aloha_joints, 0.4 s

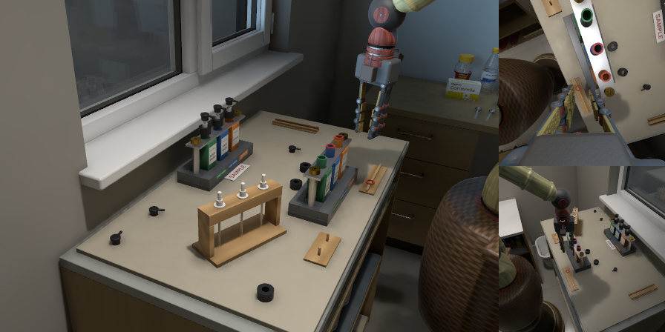R joints -17 -14 25 120 1 49 -78, 385 113 193, 0 1 -100, 100 7 0, 32. Torso joints 167. Base. Camera -242 1075 655, 66 -59 -47, -66 -75 3
[-0.297, -0.250, 0.437, 2.088, 0.016, 0.859, -1.356, 0.24, 0.167, 0.000, 0.000, 0.000]

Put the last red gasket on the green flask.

[-0.218, -0.199, 0.563, 2.153, 0.006, 0.623, -1.751, 0.24, 0.167, 0.000, 0.000, 0.000]
